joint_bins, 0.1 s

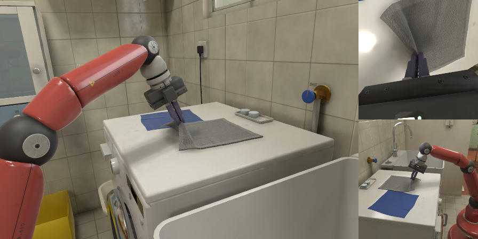R joints 10 19 -12 52 -7 89 -63, 566 -201 909, 25 -29 -92, 61 -69 38, 4. Torso joints 182. Camera -77 -450 1117, 89 35 -29, 35 -94 -5

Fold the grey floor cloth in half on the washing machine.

127 128 127 129 123 116 128 8 128
